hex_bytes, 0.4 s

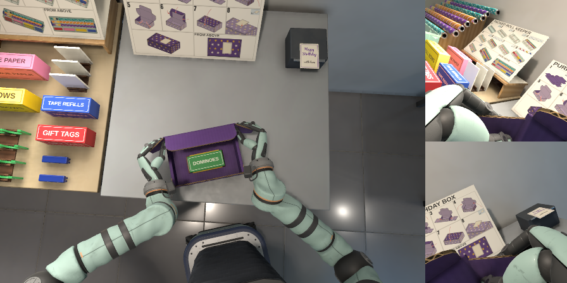R 71 808 196, -72 35 61, 65 1 76, 0, tips 12 32 104, 16 42 104, 4 46 105. L -144 807 151, 41 35 85, 90 0 -43, 0, tips 12 -33 104, 18 -42 105, 4 -45 106. Base. Camera 1745, 0 98 19, 100 0 0

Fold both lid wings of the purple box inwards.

7F17CF7F65657F6900FFF80B8297EE8017E57F47FE7EC7FC7F682A7F4A9980A70FFFF800800800800800800800800800800800800
